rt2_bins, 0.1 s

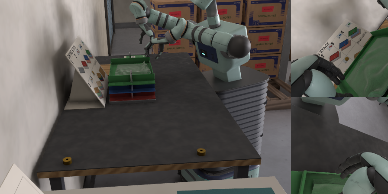R 471 -102 1036, 19 -30 -94, -49 80 -35, 45, tips 12 10 104, 18 68 105, 3 68 105. L 520 104 1030, 28 -19 -94, -78 53 -34, 28, tips 13 -19 104, 18 -59 105, 3 -59 105. Base. Camera 1120 1454 1444, -35 -85 -39, -92 39 -3

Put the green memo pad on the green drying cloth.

0 128 128 128 128 128 126 111 128 128 128 128 128 128 128 128 128 128 128 128 128 128 127 168 128 128 128 128 128 128 128 128 128 128 128 128
